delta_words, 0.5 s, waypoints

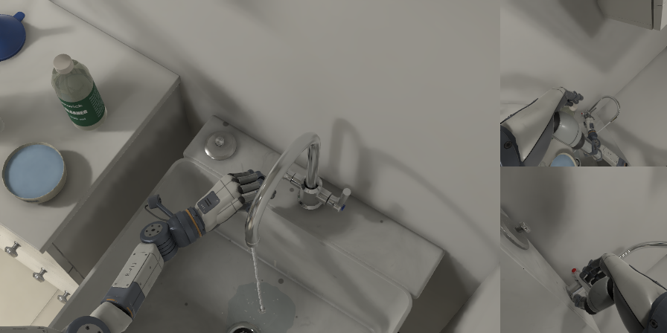R -46 1419 567, 79 58 20, 39 -72 57, 33, tips 15 23 124, 21 72 126, 4 70 126, -13 71 122, -27 73 110. L -531 1087 692, 69 21 -69, -72 7 -69, 96, tips 15 12 123, 21 -106 124, 4 -106 125, -13 -107 122, -28 -104 102. Camera 1777, -4 91 40, 100 5 0

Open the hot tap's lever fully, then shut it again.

R right 8 up 19 away 3 tipnear 2 tipleft 1 close 6t500500501i500489498m501499500l500500500 L right 2 down 1 away 1 tipaway 0
